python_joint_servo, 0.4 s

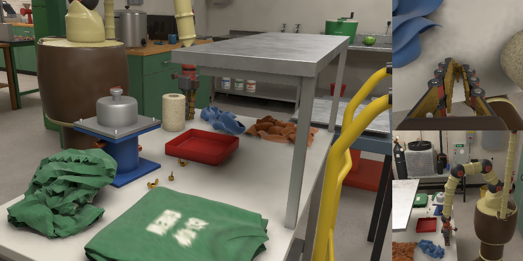R joints -27 30 50 90 -1 10 28, 435 207 27, -1 -1 -100, 1 -100 1, 14. Torso joints 364. Camera 1329 -1020 483, -54 78 -33, 82 57 3
arm.servo_j([-0.473, 0.522, 0.873, 1.572, -0.024, 0.178, 0.489])
arm.gripper.move(0.014)
torso.move(0.364)

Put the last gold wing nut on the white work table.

arm.servo_j([-0.468, 0.535, 0.876, 1.565, 0.012, 0.167, 0.447])
arm.gripper.move(0.028)
